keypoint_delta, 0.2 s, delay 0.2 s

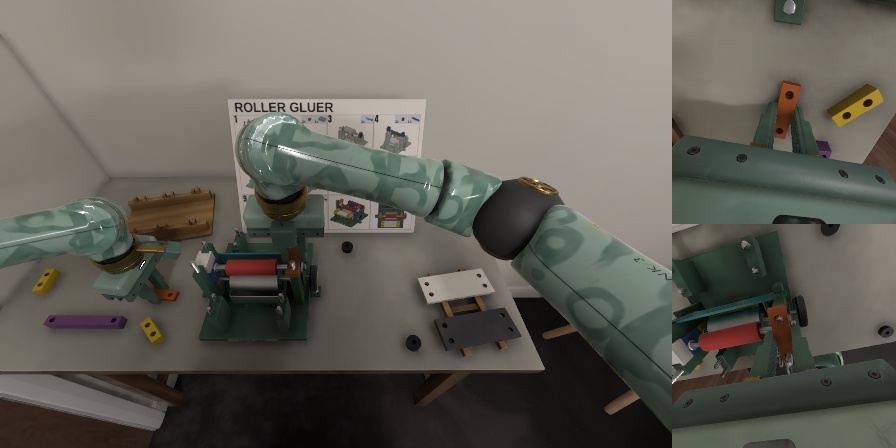R -73 397 280, 0 100 0, 100 0 0, 19. L -364 521 272, 0 100 -1, -10 -1 -99, 19. Base. Head 0 49. Camera 535, 0 75 66, 100 0 0

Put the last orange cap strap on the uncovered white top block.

R500502501489499499511499499 L500501500502499518498499481 B500500500
